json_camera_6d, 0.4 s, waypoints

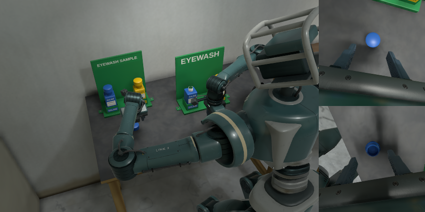R 235 72 1278, 7 75 66, -30 -62 73, 68. L -115 64 1316, -7 42 91, 95 -24 18, 69. Base. Camera 997, -6 -75 -66
{"right": {"position": [0.235, 0.072, 1.278], "rotation": [-0.953, 0.244, -0.180, -0.296, -0.619, 0.728], "gripper": 0.068}, "left": {"position": [-0.115, 0.064, 1.316], "rotation": [-0.292, -0.876, 0.383, 0.954, -0.238, 0.184], "gripper": 0.069}, "base": [0.000, 0.000, 0.000]}

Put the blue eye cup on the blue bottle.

{"right": {"position": [0.241, 0.118, 1.324], "rotation": [-0.953, 0.244, -0.180, -0.296, -0.619, 0.728], "gripper": 0.068}, "left": {"position": [-0.115, 0.064, 1.316], "rotation": [-0.292, -0.876, 0.383, 0.954, -0.238, 0.184], "gripper": 0.069}, "base": [0.000, 0.000, 0.000]}
